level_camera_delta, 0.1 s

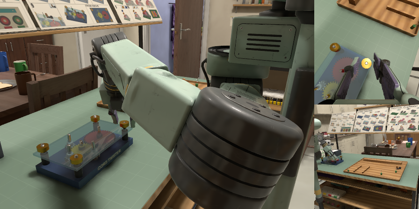R -93 292 647, 0 86 51, 100 0 -1, 38. Base. Camera 384, 0 36 93, 100 0 0

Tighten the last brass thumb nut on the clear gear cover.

R498499501496476498500 B500500500
